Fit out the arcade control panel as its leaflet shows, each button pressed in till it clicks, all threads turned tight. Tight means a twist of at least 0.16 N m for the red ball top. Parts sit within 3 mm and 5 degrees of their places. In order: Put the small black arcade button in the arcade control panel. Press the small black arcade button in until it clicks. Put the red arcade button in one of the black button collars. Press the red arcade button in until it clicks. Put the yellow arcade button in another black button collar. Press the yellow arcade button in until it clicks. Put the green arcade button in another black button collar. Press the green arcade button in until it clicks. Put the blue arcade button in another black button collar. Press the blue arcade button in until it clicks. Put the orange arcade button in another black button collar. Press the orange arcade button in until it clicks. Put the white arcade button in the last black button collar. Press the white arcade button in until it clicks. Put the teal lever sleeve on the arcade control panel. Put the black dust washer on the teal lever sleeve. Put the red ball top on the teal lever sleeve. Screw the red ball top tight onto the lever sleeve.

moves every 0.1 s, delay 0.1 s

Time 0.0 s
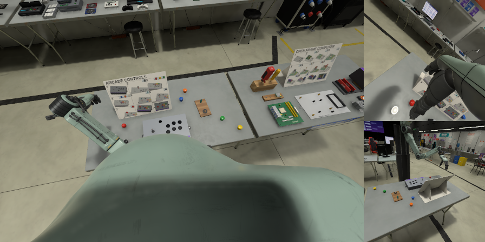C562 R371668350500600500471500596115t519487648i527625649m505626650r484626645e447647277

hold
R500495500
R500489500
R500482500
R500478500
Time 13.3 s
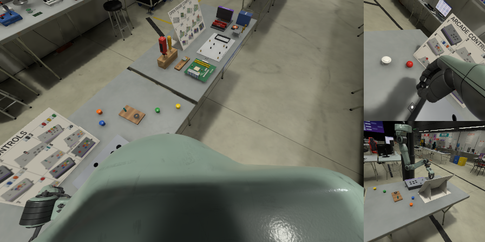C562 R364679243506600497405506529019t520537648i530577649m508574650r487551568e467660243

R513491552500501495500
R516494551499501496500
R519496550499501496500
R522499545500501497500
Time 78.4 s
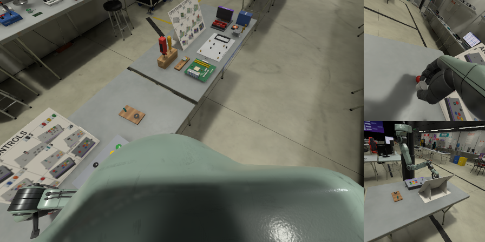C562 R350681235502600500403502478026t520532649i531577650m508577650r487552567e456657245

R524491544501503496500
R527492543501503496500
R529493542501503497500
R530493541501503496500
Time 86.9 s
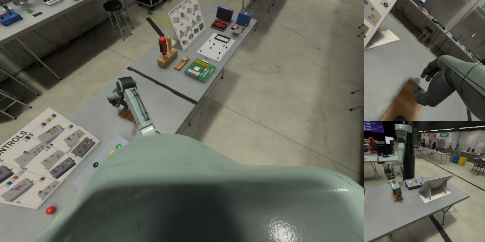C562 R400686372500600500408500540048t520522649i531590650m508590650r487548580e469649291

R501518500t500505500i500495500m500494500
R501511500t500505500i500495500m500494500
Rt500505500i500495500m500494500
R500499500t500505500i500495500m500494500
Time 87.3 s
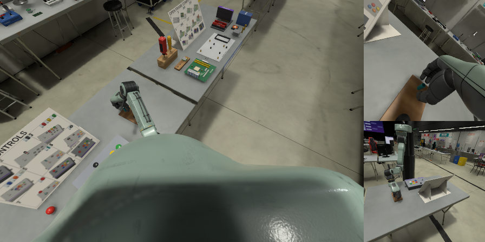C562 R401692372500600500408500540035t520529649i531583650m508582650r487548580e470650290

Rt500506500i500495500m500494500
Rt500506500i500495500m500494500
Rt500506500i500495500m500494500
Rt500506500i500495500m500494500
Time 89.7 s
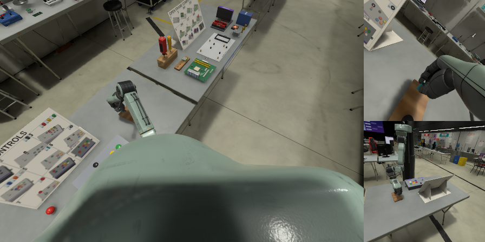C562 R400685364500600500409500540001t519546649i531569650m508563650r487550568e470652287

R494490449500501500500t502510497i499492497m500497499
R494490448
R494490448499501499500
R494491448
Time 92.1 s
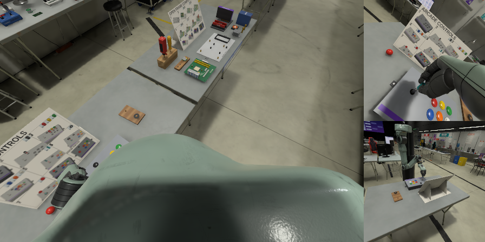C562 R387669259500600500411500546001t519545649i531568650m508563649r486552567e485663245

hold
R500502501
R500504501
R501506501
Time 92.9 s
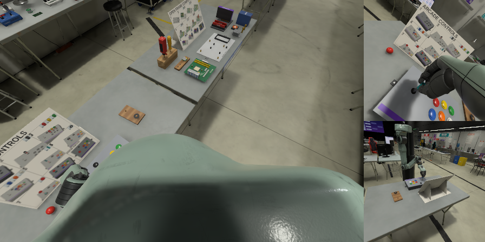C562 R387672259500600500411500546001t519546649i531568650m508563649r486552567e487664245

R502515500
R501517500t502508498i498492497m500500501
R501514500t501507498i498493497
R501511500
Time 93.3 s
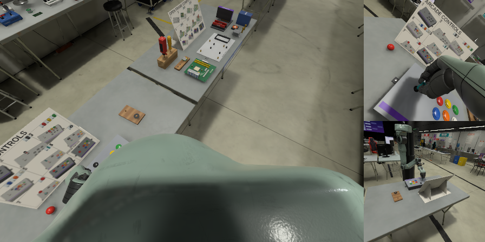C562 R388678259500600500411500546001t520546649i531568650m508563649r486552567e491664245

R500508500
R500504500
hold
hold
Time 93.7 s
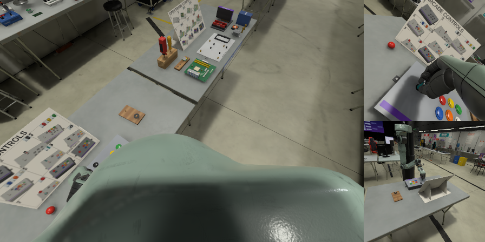C562 R388681259500600500411500546001t519546649i531568650m508563650r486552567e493664245

R500500500t501505498i499495498
R500501500t500502500i500498500
Rt500499500i500501500
Rm500501500
R500499500t500499500i499501500m500502500
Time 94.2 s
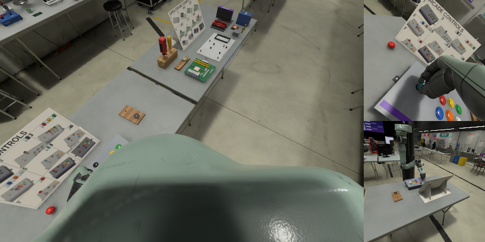C562 R388682259500600500411500546003t519544649i531569650m508563650r486552567e493664245

R500498500i500501500
R500495500t500497500i500503500m500504500
R500491500t500494499i500507499m500511500r500499504
R500484500t500491499i500510499m500515500r501497507
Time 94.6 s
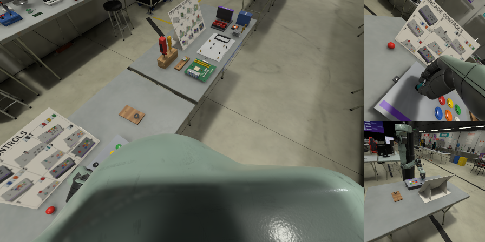C562 R388680259500600500411500546008t519542649i531572650m508567649r486552567e493664245

R500479500t501490500i500511500m500513500r501497509
R500480500t501490500i500509500m500509500r500498508
R500487500i500504500r500500505
R500494500i500501500r500500503
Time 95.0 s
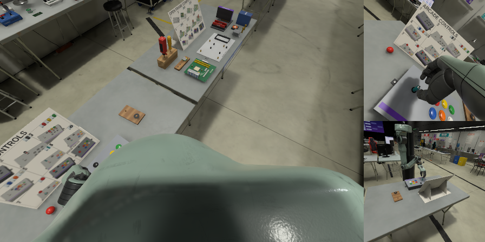C562 R388672259500600500411499546033t520531648i531584649m508582649r486548577e488664245

R500498500i500499500
hold
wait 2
Rt500496501i499506502m500496498
Rt499483503i496519503m499481484
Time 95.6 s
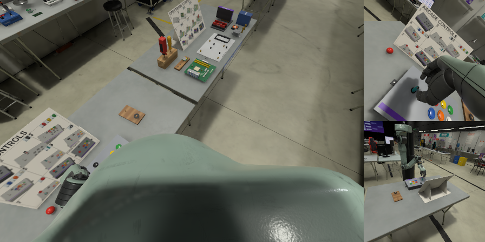C562 R388671259500600500411500546036t520529648i531584649m508583649r487548579e487664245

Rt500469501i493530501m499473465
Rt500466498i493529498m500478454
Rt501475497i493522496m501488462
Ri495511497
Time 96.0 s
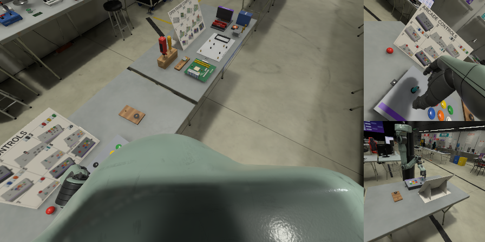C562 R388671259500600500411500546066t519500650i525614651m507556613r487548579e487664245

Rt500496499m501498492
Rm500500495
R501500502t500503501i500499500
R503498509t500506501i500496501
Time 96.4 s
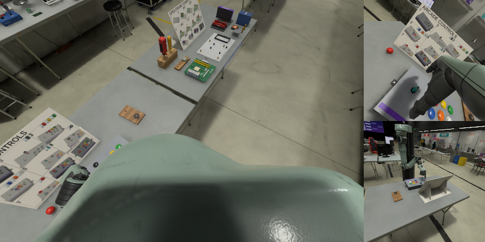C562 R388671259500600500411500546082t520487648i520625649m508552592r487548579e487664245

R506496518t500509501i500493501
R510498531t500510500i500491501
R513501541t500510500i500490501
R515504546t500511500i500490500
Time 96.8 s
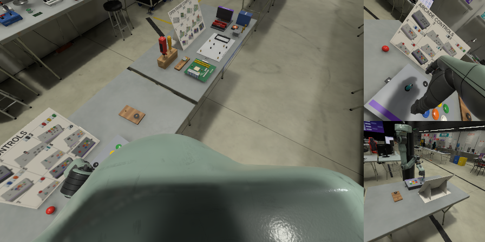C562 R391670268500600500411500546068t520497649i520617650m507552590r487548579e488664246

R516506549t500510500i500489500
R516507550t500510496i500489496
R516507549t500511488i500490490
R516508549501501499500t501510484i501490486
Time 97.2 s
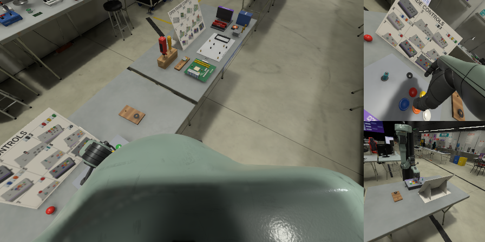C562 R398672289500600499411500546048t520510648i520602649m507552590r487548579e490664247

R515508549t501506487i500496491
R515508549501501500500t501504491i501496492
R516509549i501497493
R516510549t501501497i501498495
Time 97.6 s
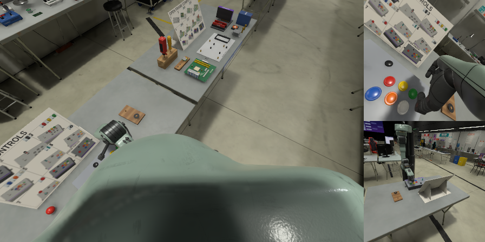C562 R405676311500600499412500547032t521521631i521592635m507552590r487548579e487663251

R516510549t501500499
R516511549
R515512549
R515512548
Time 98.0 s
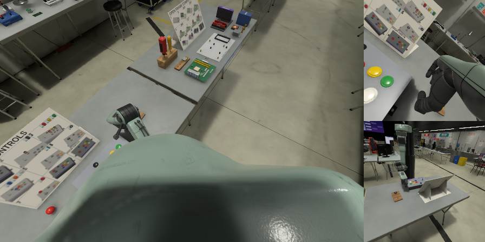C562 R412681333500600499412500547030t522522629i522590630m507552590r487548579e483662259

R515513547
R514514544501501500500
R512515538
R509514526
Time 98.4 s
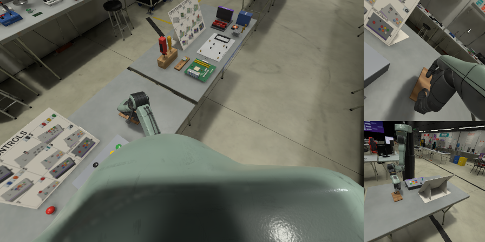C562 R419687354500600499412500547030t522522629i522590630m507552590r487548579e481660271

R505512515
R501507506
hold
hold
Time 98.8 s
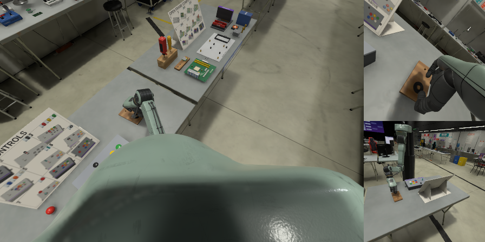C562 R422692362500600500412500548030t522522629i522590630m507552590r487548579e481658276

R500500499
hold
hold
R500507499
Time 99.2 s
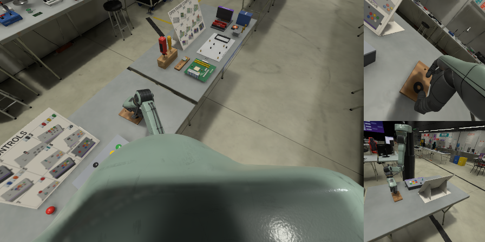C562 R422692362500600500412500548030t522522629i522590630m507552590r487548579e481658275

R500514499
R500516499
R501514499
R501509499
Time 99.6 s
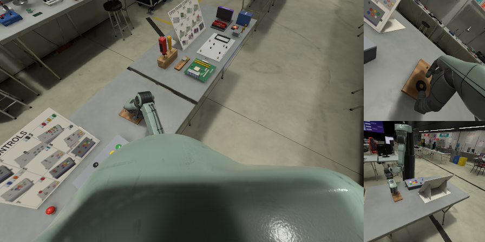C562 R422697362500600500412500548030t522522629i522590630m507552590r487548579e481659274

R500505500
hold
hold
hold
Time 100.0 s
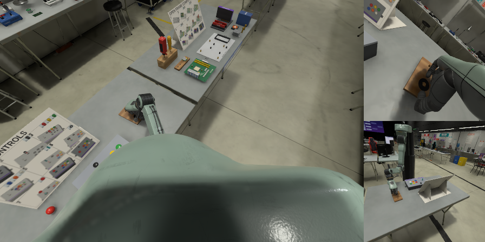C562 R422700362500600500412500548030t522522629i522590630m507552590r487548579e482659273

Rt500503500i501496500
Rt500505500i501495500
Ri501495500
Rt500503500i500495500
Rt500503500i500495500
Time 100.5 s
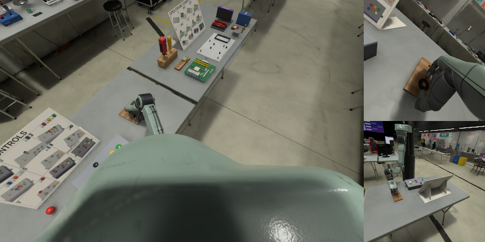C562 R422700362500600500412500548023t522526629i523586630m507552590r487548579e482659273

Rt500503500i500495500
Rt500503500i501495500
Rt500503500i501495500
Rt500500499i500499499
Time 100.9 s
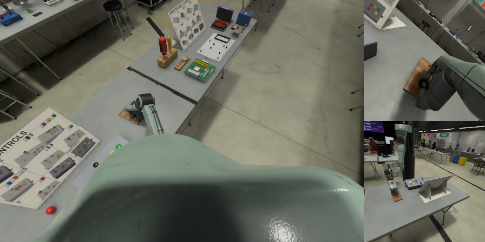C562 R422700362500600500412500548018t522529629i523580631m507552590r487548579e482659273

Rt500502498i500497498m500500497r500501498
Rm501500496r500500496
Rt501504499i501496499
Rm500500496r500500497
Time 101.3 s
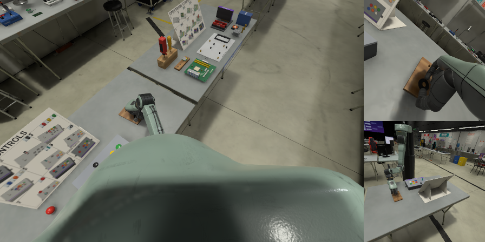C562 R422700362500600500412500548017t522530629i523580630m508552587r487549577e482659273

Rt500503499m500500496r500500497
Rm500500496r500500497
R500497500m500500496r500501497
R499491498
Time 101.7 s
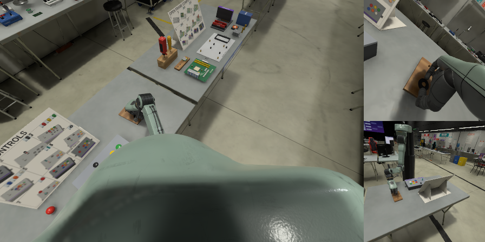C562 R422699362500600500412500548017t523530629i523580631m508552582r487548573e482659273

R497485491m500501497r500501498
R493483479500501500500
R489483466501503500500r500501498
R486484456501504501500
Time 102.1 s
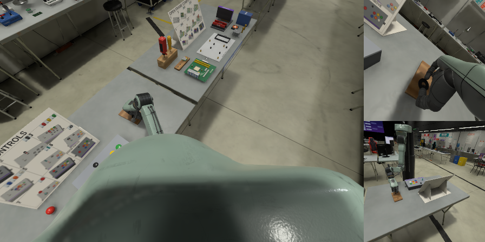C562 R420694357500600500413500548017t523530629i523580631m508553579r487550571e482660270

R484484451501505502500
R484486450502506502500
R484488449502507503500
R484489449502508503500
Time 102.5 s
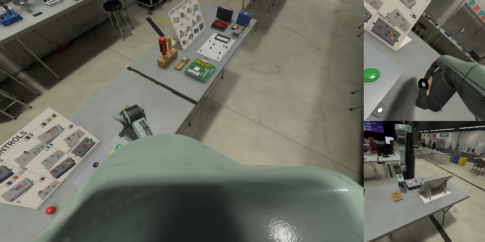C562 R413687336498600504417496555017t523530629i523580631m508553578r487551569e486663255

R485490451502508503500
R486491455502508503500
R487492459502507503500
R487493462502507503500
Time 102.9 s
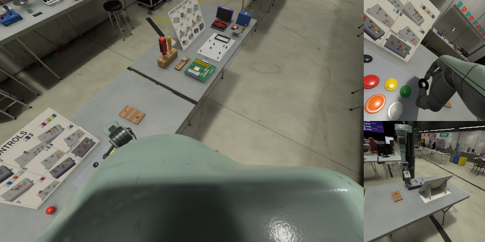C562 R406682315494599509425490565017t523530629i523580631m508553578r487551569e495664243

R488494463501507503500
R488494463501506503500
R488494463501506503500
R488495463501506502500
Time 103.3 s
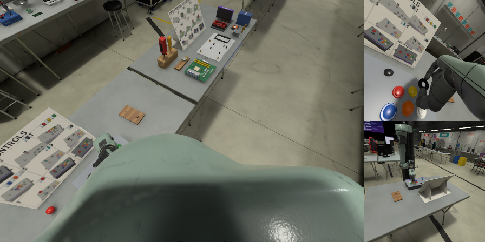C562 R401679298491599513433484573017t523530629i523580631m508553578r487551569e501663241

R488495463501506502500
R488495462501505502500
R487496461501505501500
R486497460501505501500
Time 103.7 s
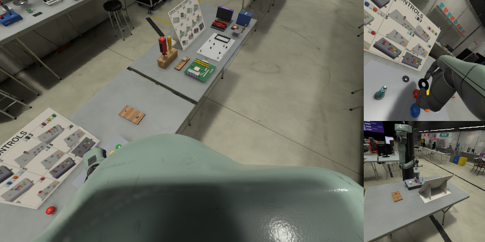C562 R395676281488598517441479578017t523530629i523580631m508553578r487551569e501663244

R486498457501504501500
R488503463500503501500
R491508474500502500500
R495512486499501500500
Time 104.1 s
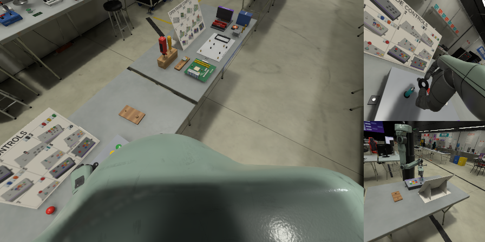C562 R390675264487597521448475582017t523530629i523580631m508553578r487551569e493664245

R498514495
R500511500
R500504501
hold
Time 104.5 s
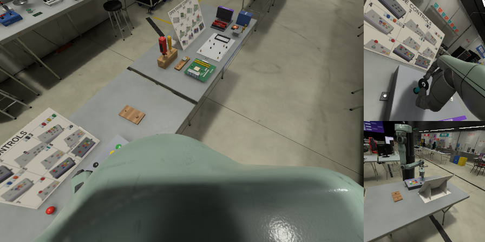C562 R388681260487597520449476582017t523530629i523580631m508553578r487551569e493664245

hold
hold
R500503499
R500505499
R500504500
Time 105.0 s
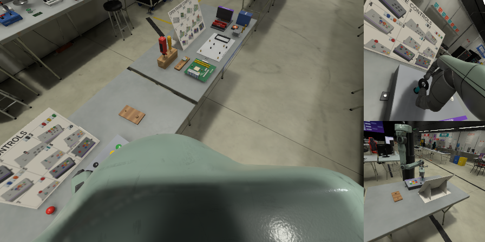C562 R388681260487597520448476582017t523530629i523580631m508553578r487551569e493664245

R500502501
R499500502
R498500503
R498500502499500499500
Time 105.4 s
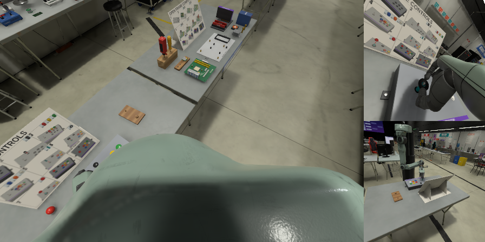C562 R388682260487597520448476582017t523530629i523580631m508553578r487551569e493664245

R499501502497500497500t500504498i501495498
R499502501493500495500
R499503501490500494500
Ri500495498
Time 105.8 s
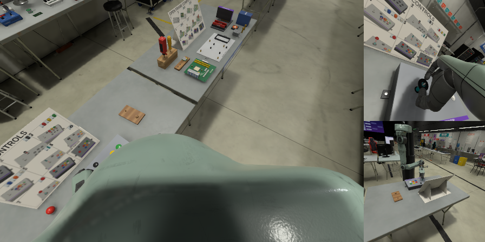C562 R388683261491599515447483583017t523530629i524580631m508553578r487551569e491664244

R500500500498500499500
hold
hold
R500503500497500498500
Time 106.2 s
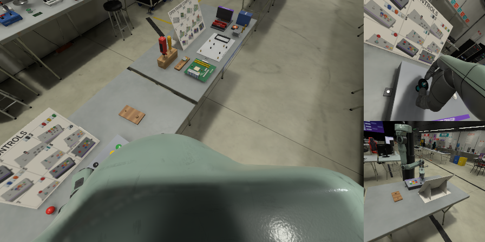C562 R388683260495599509447490584017t523531629i523580631m508553578r487551569e489664244

R500506500494500496500
R500508501494500496500
R499509501496500497500
R500510500
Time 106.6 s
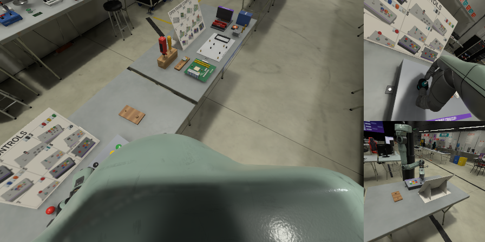C562 R388686260499600502447498585017t523531629i523580631m508553578r487551569e487664244

R500510500499500500500
R500507500
R500504500
R500502500
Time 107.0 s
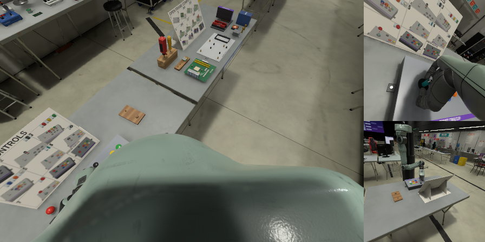C562 R388690260500600500447500585017t523531629i523580631m508553578r487551569e487664244

hold
hold
Rt500501499i501497499
Rt501500500i500499500
Rt500499500i500501500
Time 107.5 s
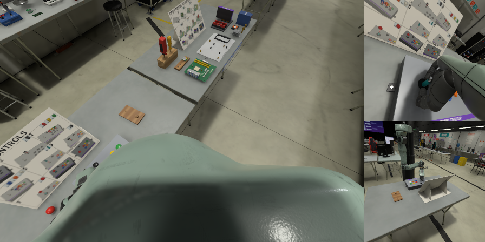C562 R388690260500600500447500585017t523531629i523580631m508553578r487551569e488664244

hold
Rt500498500i500502500
Rt500498500i500503500m500500501r500500501
Rt499495500i499506500m500499506r500498505
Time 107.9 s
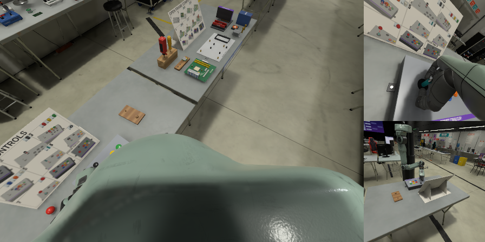C562 R388690260500600500447500585019t523529629i523581631m508553578r487551569e488664244

Rt499493501i499508500m500500507r500498507
Rt499495500m500500507r500499507
Rm500500505r500500505
Rt500500499i500501499m500500504r500500503
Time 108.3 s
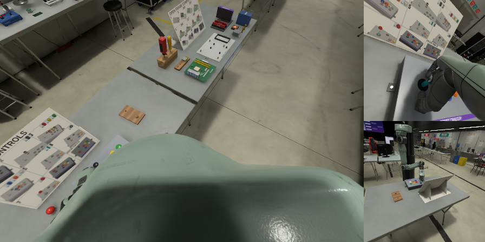C562 R388690260500600500447500585029t522522629i522590631m508553586r487549577e488664244

hold
Rr500500501
R500499500
R500494500
R500487500
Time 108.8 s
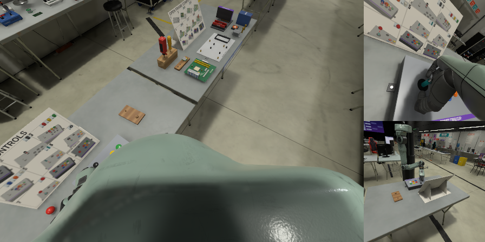C562 R388690260500600500447500585030t522523629i522590630m508553589r487549579e488664244

R501479500
R501470500
R500470500
R499479500
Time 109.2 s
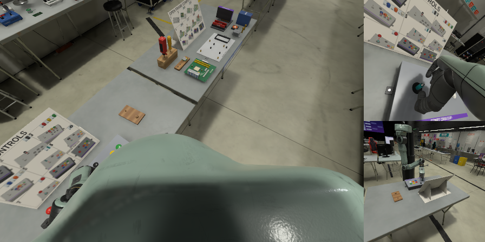C562 R388679260499600500447500585030t522523629i522590630m508553589r487549579e484663244

R500490500
R500496500
hold
hold
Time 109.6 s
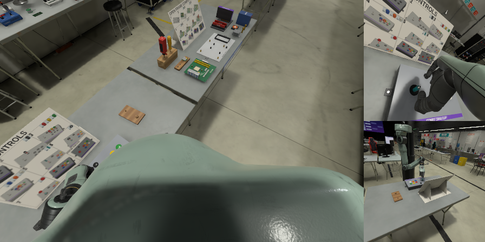C562 R388675260500600500447500585030t522523629i522590630m508553589r487549579e481663244

hold
Rt500499501i499501502
Rt500495509i498508511
Rt500483518i497521518
Rt500472517i499527515
Rt501472509i501520507
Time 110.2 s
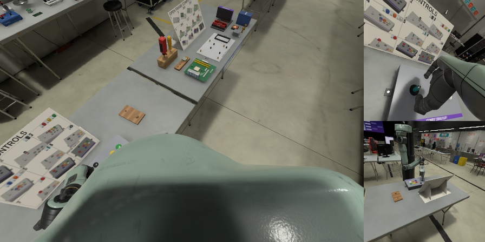C562 R388675260500600500447500585050t522511643i519607646m508553589r487549579e480663244

Rt499482501i501509501
Rt497493499i500505499
Rt497497499
Ri500503499
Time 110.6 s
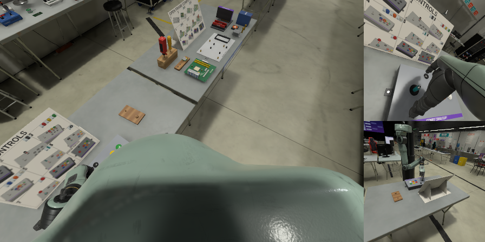C562 R388675260500600500447500585081t520488648i520623649m508553589r487549579e480663244

Rt500505501i500496501
R496498498t500508501i500491501
R490495494t500511501i500488501
R481496489500499500500t500510500i500489500
R473500484500496500500t500511500i500490500
